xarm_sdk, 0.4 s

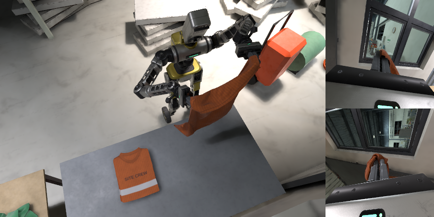R 595 -234 1479, 91 18 37, 39 -12 -91, 4. L 572 66 1654, 96 -20 21, -21 -98 0, 3. Base. Camera 1018 -526 2430, -44 13 -89, 35 94 -4
right.set_servo_cartesian([595.2, -233.8, 1479.2, -67.9, -10.5, -83.3])
right.set_gripper_position(34)
left.set_servo_cartesian([572.1, 66.0, 1654.4, 0.4, -77.9, 167.5])
left.set_gripper_position(20)
base.move(0.0, 0.0, 0.0)

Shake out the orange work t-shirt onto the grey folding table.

right.set_servo_cartesian([593.5, -261.5, 1505.4, -80.3, -5.6, -80.2])
right.set_gripper_position(0)
left.set_servo_cartesian([579.2, 77.0, 1605.4, 0.5, -85.9, 167.5])
left.set_gripper_position(0)
